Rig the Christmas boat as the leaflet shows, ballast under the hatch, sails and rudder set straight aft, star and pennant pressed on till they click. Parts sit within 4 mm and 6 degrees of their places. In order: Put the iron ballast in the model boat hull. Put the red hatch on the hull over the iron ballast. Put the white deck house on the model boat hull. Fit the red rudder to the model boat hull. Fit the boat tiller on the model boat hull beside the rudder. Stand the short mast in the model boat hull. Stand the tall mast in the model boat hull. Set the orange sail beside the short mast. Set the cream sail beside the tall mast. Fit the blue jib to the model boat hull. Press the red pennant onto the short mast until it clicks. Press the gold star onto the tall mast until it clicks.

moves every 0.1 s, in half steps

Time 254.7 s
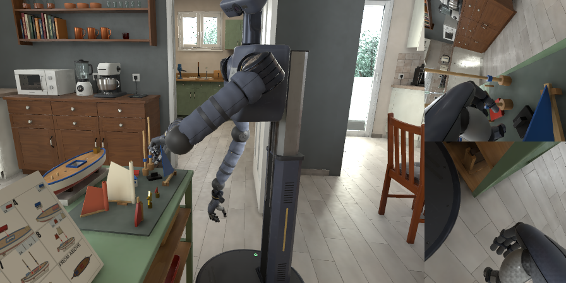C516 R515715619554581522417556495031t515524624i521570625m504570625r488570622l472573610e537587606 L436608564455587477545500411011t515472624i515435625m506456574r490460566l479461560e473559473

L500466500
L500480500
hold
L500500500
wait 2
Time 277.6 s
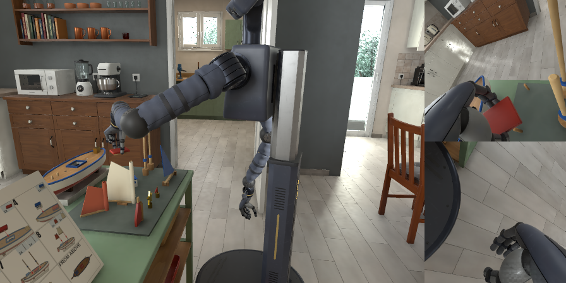C516 R560715624558581492426556537031t515524624i521570625m504570625r488570622l472573610e572587603 L394595564500600499560499420049t515487624i523423626m506423625r489457556l478459551e440545470

L428492459500462500500
L423496455500462500500
L423500455500460500500
L424500457500460500500e491490511
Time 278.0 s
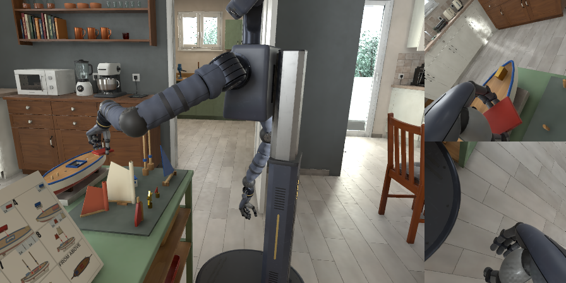C516 R560715624558581492426556537031t515524624i521570625m504570625r488570622l472573610e573587603 L378594554501600500580499441049t515487624i523423626m506423625r489457556l478459551e439544471

L428500459498462501500
L434498462498462501500
L440500467498462501500
L446500470500464500500
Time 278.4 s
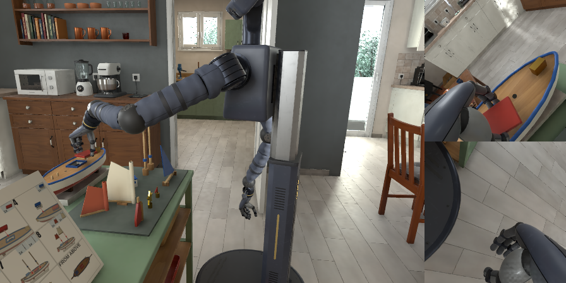C516 R560715624558581492426556537031t515524624i521570625m504570625r488570622l472573610e573588603 L363594546501600499594499466049t515487624i523423626m506423625r489457556l478459551e437543475

L454502474501466502500
L468514480498476501500
L482522489498486501500
L492516496
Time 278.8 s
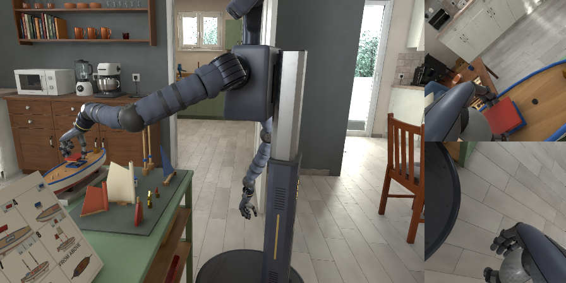C516 R560715624558581492426556537031t515524624i521570625m504570625r488570622l472573610e573588603 L356597542501600500599499484049t515487624i523423626m506423625r489457556l478459551e436543480

L499506498
hold
hold
L500506500
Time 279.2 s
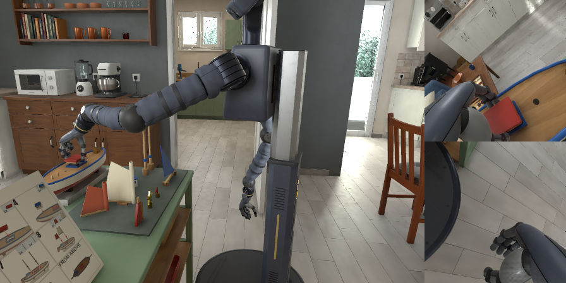C516 R560715624558581492426556537031t515524624i521570625m504570625r488570622l472573610e573588603 L356598542501600500599499484049t515487624i523423626m506423625r489457556l478459551e436543480

L501514502500498500500
L503516500
L502512499
L500510500
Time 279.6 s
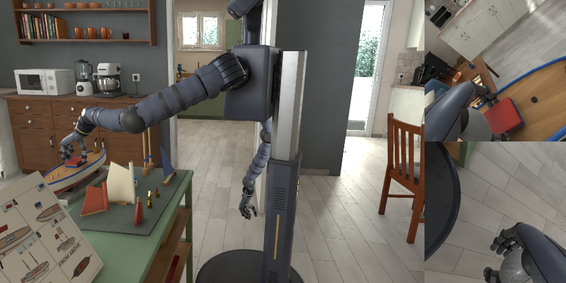C516 R560715624558581492426556537031t515524624i521570625m504570625r488570622l472573610e573588603 L356601542501600500599499485049t515487624i523423626m506423625r489457556l478459551e437545481

L500510500
hold
L500502500
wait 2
Lt500492499i500504499m500504499
Lt501500500i500501500m500501500
Lt500501500i500498500m500499500
Lt500502500i500497500m500497500
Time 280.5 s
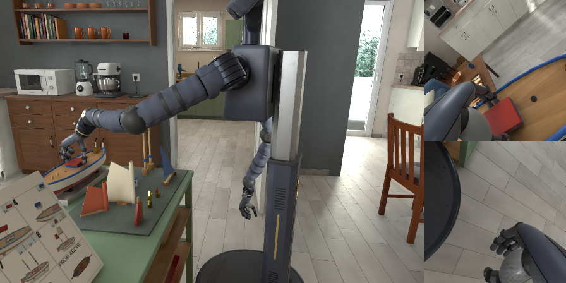C516 R560715624558581492426556537031t515524624i521570625m504570625r488570622l472573610e573588603 L356602542501600500599499485052t515489624i524421625m506421625r489457556l478459551e437545481

Lt500503500i500496500m500496500
Lt500507500i500492500m500491500r500501502l500501501
Lt500508500i500491500m500490500r500501504l501503503
Lt500505500i500493500l501502505
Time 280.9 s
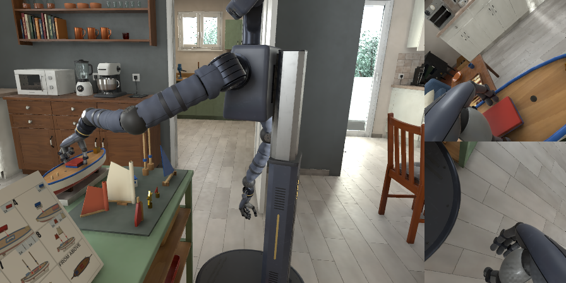C516 R560715624558581492426556537031t515524624i521570625m504570625r488570622l472573610e573588603 L356602542501600500599499485069t515496625i524412625m506412625r490458559l478461553e437545481

Lm500497500r500501506l501501503
Ll500500502
Lr500501505l500500502
Lr500500502
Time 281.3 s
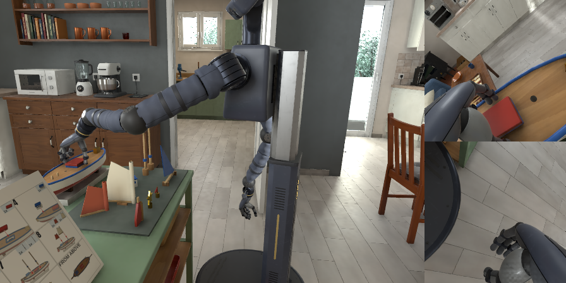C516 R560715624558581492426556537031t515524624i521570625m504570625r488570622l472573610e573588603 L356602542501600500599499485071t515497624i524410625m506410625r490460565l478461557e437545481

Lr500500502l501500502
L500500500l501500502
hold
L501488502
L503464500500502500500l500500501
L520452499500510500500t500495500i500505500m500505500
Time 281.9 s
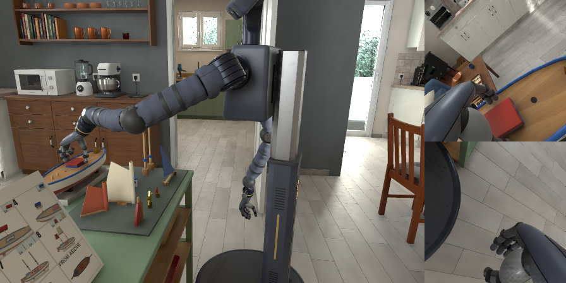C516 R560715624558581492426556537031t515524624i521570625m504570625r488570622l472573610e573588603 L356599542501600500599499484071t515497624i524410625m506410625r490460566l479461559e437544480

L550462497499522498500e506486448
L573480496499532496500
L580492495499538496500t500496500m500502500
L584500497497540497500t500499500
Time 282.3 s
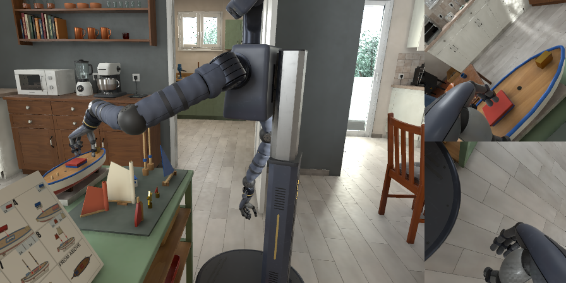C516 R560715624558581492426556537031t515524624i521570625m504570625r488570622l472573610e572587603 L369593541502600499593498464061t515492624i524415625m506415625r490460566l478461559e439542468

L584502497496540495500
L585508496498538494500
L585514496499538496500
L587526497499540496500
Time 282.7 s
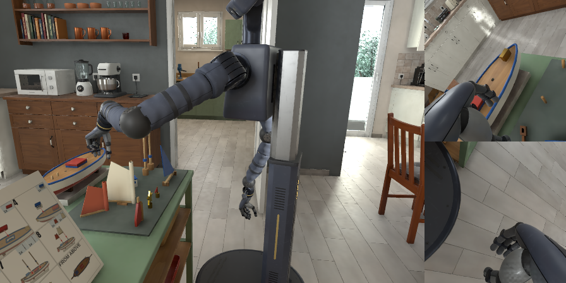C516 R560715624558581492426556537031t515524624i521570625m504570625r488570622l472573610e572587603 L387595540503600496579495439061t515491624i524415625m506415625r490460566l478461560e444542457

L584536497498540494500e519496463
L581550497498538494500
L575560499499536496500
L562560499500528497500
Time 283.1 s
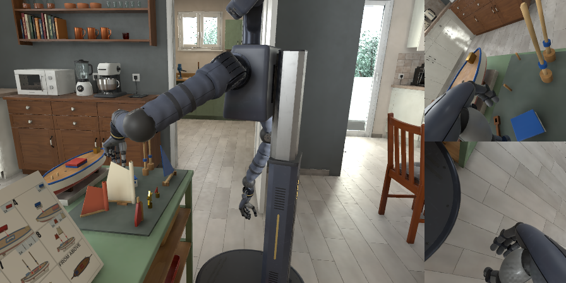C516 R560715624558581492426556537031t515524624i521570625m504570625r488570622l472573610e573587603 L405605539504600493559492420061t515491624i524415625m506416625r490460566l478461560e448543450

L543548498499520498500
L524530498499512498500
hold
hold
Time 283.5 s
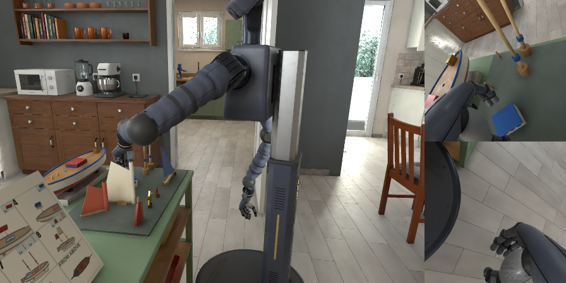C516 R560715624558581492426556537031t515524624i521570625m504570625r488570622l472573610e573587603 L411612539504600492550491414061t515491624i524415625m506416625r490460566l478461560e450545449

L500500500
hold
L500508500
L500524500
L500536500
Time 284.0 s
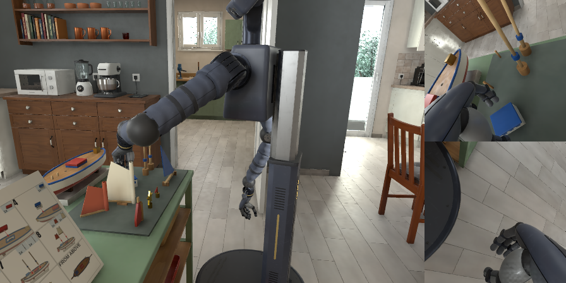C516 R560715624558581492426556537031t515524624i521570625m504570625r488570622l472573610e573587603 L411614539504600492551491414061t515491624i524415625m506416625r490460566l478461560e450546450

L500538500
L500532500
L500526500
L500518500
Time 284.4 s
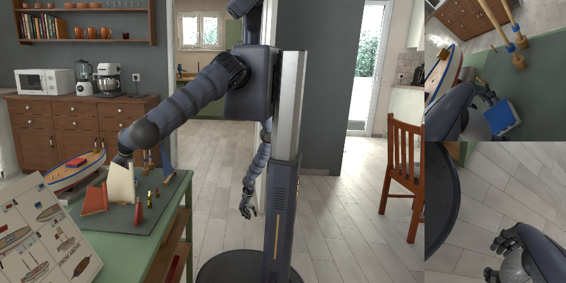C516 R560715624558581492426556537031t515524624i521570625m504570625r488570622l472573610e573587603 L411621539505600492551491414061t515491624i524415625m506416625r490460566l478461560e451549451

hold
hold
Lt500496500i500504500m500504500
Li500505500m500505500
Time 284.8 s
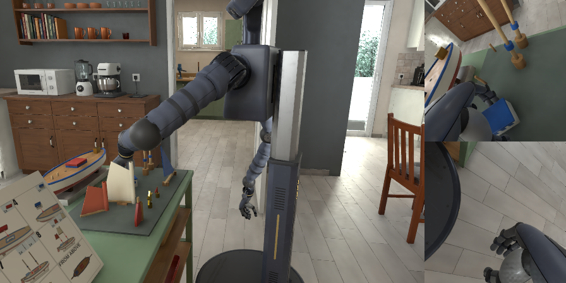C516 R560715624558581492426556537031t515524624i521570625m504570625r488570622l472573610e573587603 L411622539504600492551491414057t515489624i524417625m506418625r490460566l478461560e451549452

Lt500496500i500505500m500505500
Lt500496500i500505500m500505500
Lt500496500i500505500m500505500
Lt500496500i500505500m500505500
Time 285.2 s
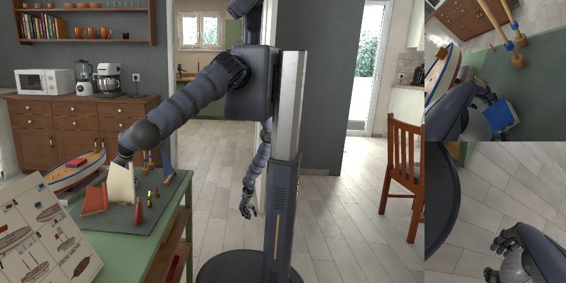C516 R560715624558581492426556537031t515524624i521570625m504570625r488570622l472573610e573587603 L411622539504600492551491414046t515485624i524424626m506424625r490460566l478461560e451549452

Lt500496500i500505500m500505500
Lt500496500i500505500m500505500
Lt500496500i500505500m500505500
Lt500498500i500501500m500501500
